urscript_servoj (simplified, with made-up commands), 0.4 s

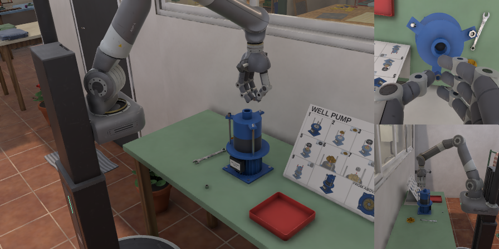R joints 44 26 25 99 -32 67 -134, 554 -228 318, 0 -1 -100, -20 98 -1, 9, tips 0 -15 175, 30 10 176, 0 17 178, -30 12 177. Torso joints 839. Camera -330 -1245 891, 44 78 -45, 85 -53 -8
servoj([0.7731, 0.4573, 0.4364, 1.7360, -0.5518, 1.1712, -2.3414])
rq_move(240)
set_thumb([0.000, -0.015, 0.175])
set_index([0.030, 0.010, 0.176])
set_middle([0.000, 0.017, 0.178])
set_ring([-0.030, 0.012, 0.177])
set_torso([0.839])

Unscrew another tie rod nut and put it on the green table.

servoj([0.8396, 0.2804, 0.3315, 1.9902, -0.4014, 1.0419, -1.9371])
rq_move(255)
set_thumb([0.000, -0.011, 0.173])
set_middle([0.000, 0.010, 0.176])
